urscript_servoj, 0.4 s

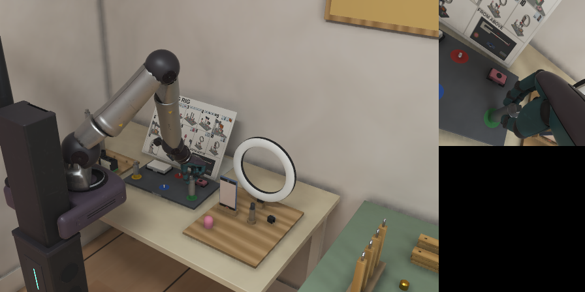R joints 43 46 28 124 11 -21 -37, 477 -81 836, 0 2 -100, 100 -4 -1, 16, tips 15 30 124, 23 58 125, 6 63 125, -10 40 61, -21 40 55. Torso joints 704. Base. Camera -679 -1016 1781, 72 50 -47, 58 -81 2
servoj([0.7491, 0.7971, 0.4937, 2.1708, 0.1925, -0.3626, -0.6497])
rq_move(213)
set_thumb([0.015, 0.030, 0.124])
set_index([0.023, 0.058, 0.125])
set_middle([0.006, 0.063, 0.125])
set_ring([-0.010, 0.040, 0.061])
set_little([-0.021, 0.040, 0.055])
set_torso([0.704])
set_base([0.000, 0.000, 0.0000])

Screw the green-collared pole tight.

servoj([0.2897, 0.7574, 0.3076, 2.1202, 1.2565, -0.6891, -0.5689])
rq_move(254)
set_thumb([0.019, 0.052, 0.117])
set_index([0.022, 0.050, 0.122])
set_middle([0.006, 0.053, 0.121])
set_ring([-0.010, 0.040, 0.059])
set_little([-0.021, 0.040, 0.053])
set_base([0.000, 0.000, -0.0002])
